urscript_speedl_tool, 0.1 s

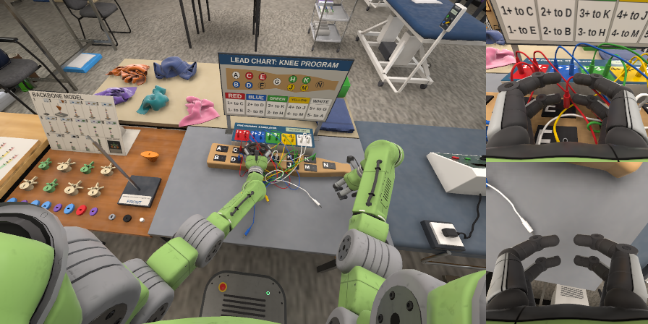R 408 701 342, 0 100 1, 98 0 21, 19, tips 19 -18 130, 18 17 131, -18 18 131, -18 -18 131. L 69 697 582, 12 12 99, 99 0 -12, 15, tips 18 15 131, 18 -16 131, -18 -16 131, -18 16 131. Base. Camera 1545, 0 82 58, 100 0 0

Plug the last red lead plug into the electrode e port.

speedl(in_tool([0.000, 0.000, 0.000, 0.00, 0.00, 0.00]), a=5) # right
rq_move(217) # right
set_thumb([0.000, 0.000, 0.000]) # right
set_index([0.000, 0.000, 0.000]) # right
set_middle([0.000, 0.000, 0.000]) # right
set_ring([0.000, 0.000, 0.000]) # right
speedl(in_tool([0.000, 0.000, 0.000, 0.00, 0.00, 0.00]), a=5) # left
rq_move(237) # left
set_thumb([-0.004, -0.030, 0.000]) # left
set_index([0.000, 0.026, 0.000]) # left
set_middle([0.000, 0.024, 0.001]) # left
set_ring([0.000, -0.027, 0.005]) # left
set_base([0.000, 0.000, 0.00])
